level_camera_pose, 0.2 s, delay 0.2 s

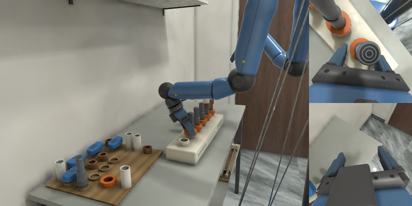R 534 172 1594, -23 71 67, 94 0 33, 94. L 142 438 1086, 44 89 11, 23 0 -97, 70. Base. Camera 542, -1 27 96, 100 5 0
R634543649477571567594500533094 L536610522544589511523500403070 B500500500

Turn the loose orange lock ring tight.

L537610520519589541590500457070
